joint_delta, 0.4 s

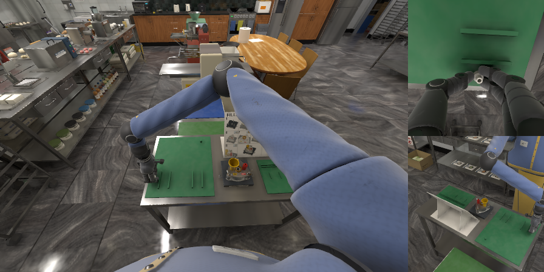R joints 89 -10 -116 95 -65 -3 15, 554 274 30, 0 0 -100, -100 2 0, 8, tips 0 -15 176, 15 14 177, -15 19 178. Torso joints 872. Base. Camera 137 -3 808, 68 -2 -73, -3 -100 0

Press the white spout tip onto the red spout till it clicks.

R520501508514496513512492t500511495i500492498m500490496 T495 B500500500
